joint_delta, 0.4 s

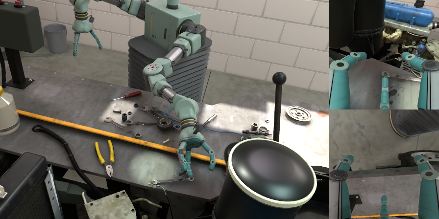R joints 113 25 -97 90 -107 114 117, 506 -110 121, 0 0 -100, 0 100 0, 142, tips 0 -82 147, 71 41 147, -71 41 147. L joints 77 10 84 73 135 43 -110, 575 760 45, 51 77 -39, 80 -25 54, 84, tips 0 53 146, 46 -27 147, -40 -20 145. Torso joints 177. Camera 1146 1161 796, -56 -57 -60, -75 65 9

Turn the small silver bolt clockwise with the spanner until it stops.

R499495498494500500498500 L471521482448585426523487t500500500i500500500m517514499
